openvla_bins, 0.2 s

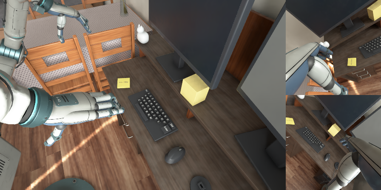R -136 71 416, 3 66 75, 79 -48 39, 93, tips 15 -37 105, 21 131 99, 4 132 103, -13 133 100, -32 124 77. L -269 -242 692, 2 66 75, -79 48 -39, 93, tips 15 10 122, 21 -103 119, 4 -105 123, -13 -106 119, -28 -102 98. Camera 745, -2 -66 -75

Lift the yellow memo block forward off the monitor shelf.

128 138 139 128 128 128 255 128 128 128 128 128 128 128 128 128 128 128 128 128 128 128 128 138 139 128 128 128 255 128 128 128 128 128 128 128 128 128 128 128 128 128 128 128
